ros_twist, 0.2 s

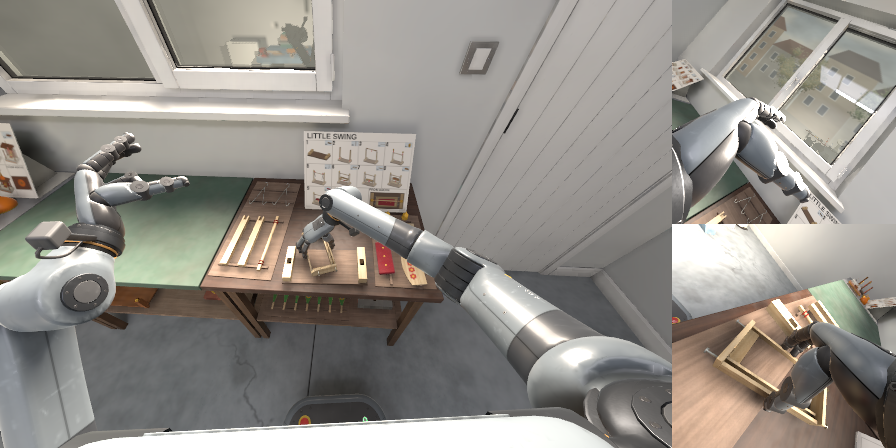R 580 39 793, 6 -3 -100, -23 97 -5, 77, tips 17 1 124, 28 95 125, 6 95 125, -13 40 61. L 473 293 1204, 84 -55 -1, -52 -80 -30, 96, tips 17 13 122, 29 -106 124, 6 -107 125, -13 -40 67. Base. Camera 129 -3 1416, 67 -3 -74, -4 -100 0

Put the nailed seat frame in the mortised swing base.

right_twist: {linear: {x: -0.010, y: -0.004, z: 0.035}, angular: {x: 0.00, y: 0.00, z: 0.18}}
right_gripper: {position: 0.062}
right_thumb: {thumb_x: 0.000, thumb_y: 0.000, thumb_z: 0.000}
right_index: {index_x: 0.000, index_y: 0.000, index_z: 0.000}
right_middle: {middle_x: 0.000, middle_y: 0.000, middle_z: 0.000}
right_ring: {ring_x: 0.000, ring_y: 0.000, ring_z: -0.006}
left_twist: {linear: {x: 0.000, y: 0.000, z: 0.000}, angular: {x: 0.00, y: 0.00, z: 0.00}}
left_gripper: {position: 0.096}
left_thumb: {thumb_x: 0.000, thumb_y: 0.000, thumb_z: 0.000}
left_index: {index_x: 0.000, index_y: 0.000, index_z: 0.000}
left_middle: {middle_x: 0.000, middle_y: 0.000, middle_z: 0.000}
left_ring: {ring_x: 0.000, ring_y: 0.000, ring_z: 0.000}
cmd_vel: {linear: {x: 0.000, y: 0.000}, angular: {z: 0.00}}
